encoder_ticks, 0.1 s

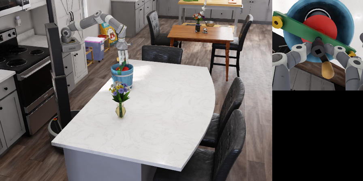R joints 32 63 -64 63 23 98 -14, 394 -609 277, -2 -1 -100, -21 -98 1, 22, tips 0 -23 175, 30 95 176, 0 23 177, -30 95 177. Torso joints 957. Base. Camera -537 -2919 1234, 37 81 -46, 90 -43 -1
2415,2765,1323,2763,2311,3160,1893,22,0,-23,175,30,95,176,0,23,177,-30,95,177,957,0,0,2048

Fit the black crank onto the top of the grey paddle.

2415,2767,1325,2765,2314,3155,1895,8,0,3,163,30,95,176,0,-19,156,-30,95,176,957,0,0,2048
